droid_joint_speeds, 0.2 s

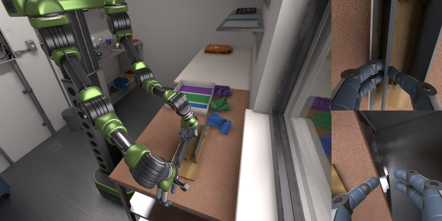R joints 27 47 45 39 -100 76, 681 -446 143, 4 -2 -100, -17 -99 1, 26, tips 0 -22 146, 12 21 146, -12 21 146. L joints -32 35 60 -21 -66 -142, 635 -90 96, -9 0 -100, 99 4 -9, 0, tips 0 8 144, 12 -7 146, -12 -7 146. Torso joints 681. Base. Camera 846 -758 768, -37 74 -57, 91 40 -6

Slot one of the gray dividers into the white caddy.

[0.00, 0.00, 0.00, 0.00, 0.00, 0.00, 0.79, 0.000, 0.000, 0.000, 0.000, 0.000, 0.000, 0.000, 0.000, 0.000, 0.02, -0.01, 0.47, 0.07, -0.42, -0.16, 1.00, 0.000, 0.000, 0.000, 0.000, 0.000, 0.000, 0.000, 0.000, 0.000, 0.000, 0.000, 0.000, 0.00]
